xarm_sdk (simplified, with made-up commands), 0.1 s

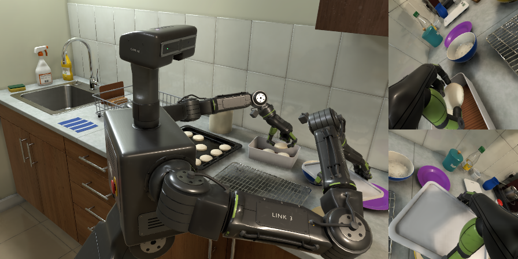R 556 -123 1074, 1 -1 -100, 100 -5 1, 96, tips 16 -26 115, 21 120 115, 4 120 117, -11 119 115, -28 112 97. L 650 270 977, 9 -5 -99, -63 77 -10, 32, tips 16 -14 109, 16 -78 108, 6 -45 63, -10 -43 56, -22 -42 51. Base. Camera -145 -723 1575, 35 85 -40, 93 -36 3
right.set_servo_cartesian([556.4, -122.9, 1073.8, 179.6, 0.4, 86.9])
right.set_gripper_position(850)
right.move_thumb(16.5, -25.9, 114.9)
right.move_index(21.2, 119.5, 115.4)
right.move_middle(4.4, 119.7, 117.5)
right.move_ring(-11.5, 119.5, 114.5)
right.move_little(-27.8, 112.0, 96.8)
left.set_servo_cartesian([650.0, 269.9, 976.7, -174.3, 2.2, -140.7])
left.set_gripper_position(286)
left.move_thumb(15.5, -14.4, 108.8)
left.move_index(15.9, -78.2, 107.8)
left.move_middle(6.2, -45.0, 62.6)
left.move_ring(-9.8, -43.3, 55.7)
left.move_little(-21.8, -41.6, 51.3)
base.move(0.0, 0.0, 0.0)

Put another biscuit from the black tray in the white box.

right.set_servo_cartesian([557.2, -123.4, 1073.4, 179.7, 0.4, 86.9])
right.move_thumb(12.8, -23.0, 115.9)
right.move_index(21.3, 110.2, 119.6)
right.move_middle(4.5, 113.7, 119.2)
right.move_ring(-11.3, 112.5, 117.8)
right.move_little(-27.7, 112.1, 97.1)
left.set_servo_cartesian([651.2, 269.6, 963.2, -174.3, 2.2, -140.7])
left.set_gripper_position(153)
left.move_thumb(14.5, -20.4, 108.8)
left.move_index(16.9, -73.2, 107.8)
left.move_middle(6.3, -45.0, 62.5)
left.move_ring(-9.9, -43.5, 55.5)
left.move_little(-21.4, -41.6, 51.3)
base.move(-0.1, 0.0, 0.0)
